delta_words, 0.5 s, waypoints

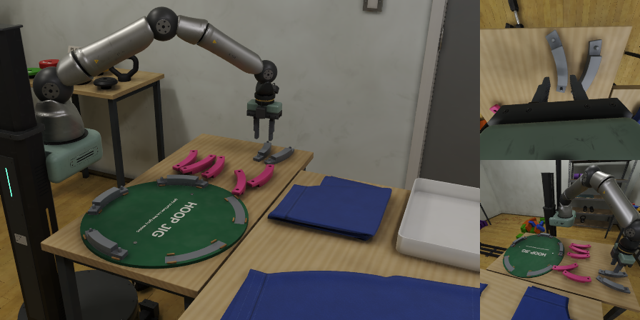R 82 623 1606, -1 100 0, 94 1 -35, 40. Camera 685, 0 41 91, 100 0 0

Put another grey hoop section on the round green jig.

R right 9 down 8 away 8 ccw 3
